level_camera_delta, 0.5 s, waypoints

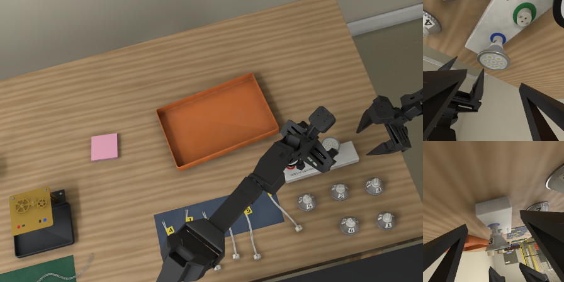R 228 1374 634, -68 71 -18, 26 0 -96, 66. L 120 1313 611, 53 72 45, -64 -1 77, 66. Camera 1427, -11 90 43, 99 13 0

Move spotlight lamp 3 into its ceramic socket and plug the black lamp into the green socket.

R459535486499499501500 L521542508504500495500
